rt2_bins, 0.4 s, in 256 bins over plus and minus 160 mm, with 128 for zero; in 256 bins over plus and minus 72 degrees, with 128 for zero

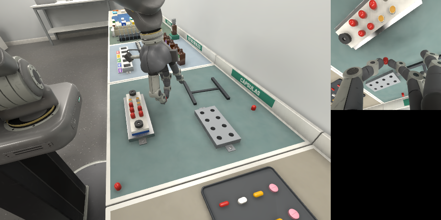R 465 -37 91, 9 -7 -99, 60 80 0, 8, tips 0 -17 175, 30 94 176, 0 14 177, -30 106 172. Base. Camera 361 -472 407, 18 74 -65, 96 -28 -6

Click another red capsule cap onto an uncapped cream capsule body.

0 70 158 128 128 128 113 255 128 128 128 128 128 128 128 128 128 128 128 128 128 128 128
